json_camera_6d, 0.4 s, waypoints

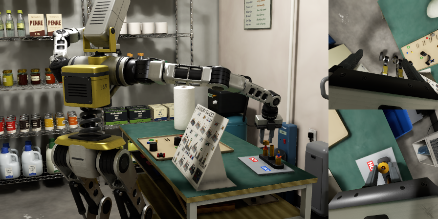R 463 139 1765, 0 89 46, 100 -4 6, 29. L -308 -252 2220, 2 98 19, 91 6 -41, 110. Base. Camera 581, -2 -98 -19
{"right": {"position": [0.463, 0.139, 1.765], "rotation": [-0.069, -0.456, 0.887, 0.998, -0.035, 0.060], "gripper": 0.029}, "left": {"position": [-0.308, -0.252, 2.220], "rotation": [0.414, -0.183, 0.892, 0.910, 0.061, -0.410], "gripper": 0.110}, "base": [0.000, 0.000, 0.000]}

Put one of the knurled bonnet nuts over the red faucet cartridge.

{"right": {"position": [0.463, 0.144, 1.766], "rotation": [-0.067, -0.455, 0.888, 0.998, -0.034, 0.058], "gripper": 0.000}, "left": {"position": [-0.308, -0.252, 2.220], "rotation": [0.414, -0.183, 0.892, 0.910, 0.061, -0.410], "gripper": 0.110}, "base": [0.000, 0.000, 0.000]}
